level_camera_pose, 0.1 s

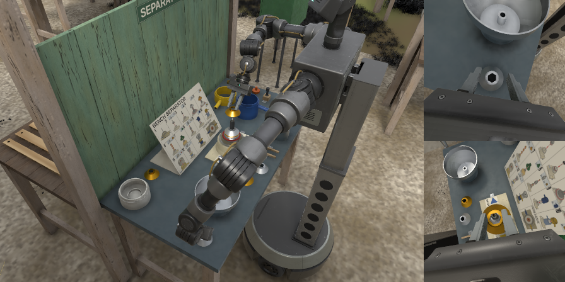R 107 922 1226, -33 82 -47, -82 -1 57, 32. L -30 1118 672, 20 82 54, 94 0 -35, 56. Base. Camera 1194, 0 69 73, 100 0 0
R527730556467582453418499557032 L492780418520582554594500465056 B500500500

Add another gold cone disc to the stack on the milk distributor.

R527731553467582452417500556001 L492779418
